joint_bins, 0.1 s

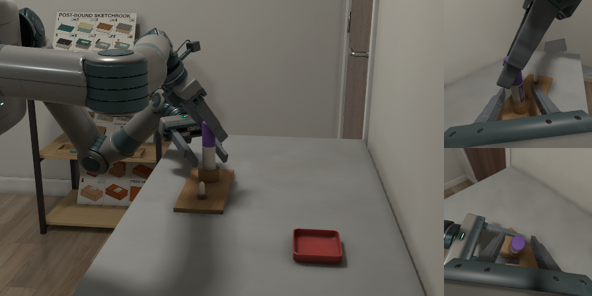R joints 90 27 -89 121 -122 76 66, 609 12 913, 50 30 -81, 52 -86 0, 69. L joints 19 16 -19 121 55 -65 159, 599 3 847, 48 -80 -34, -86 -52 0, 70. Torso joints 606. Base. Camera 677 -1363 1312, -3 95 -31, 100 4 0

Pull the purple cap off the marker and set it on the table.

128 128 128 128 128 128 128 137 128 128 128 128 128 128 128 140 128 128 128 128
